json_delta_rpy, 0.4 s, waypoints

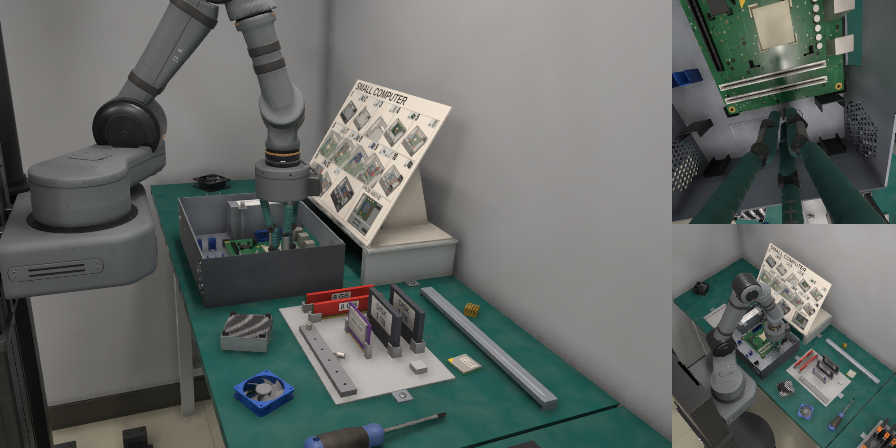R 397 74 38, 2 0 -100, 87 50 2, 11. Base. Camera 102 -867 491, 37 86 -35, 93 -37 5

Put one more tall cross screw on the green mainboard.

{"arm": {"position": {"x": -25.2, "y": -22.5, "z": -7.1}, "rotation": {"roll": -0.1, "pitch": 0.9, "yaw": 0.0}, "grip": 0.07}, "base": {"forward": 0.0, "left": 0.6, "turn_left": 0.0}}
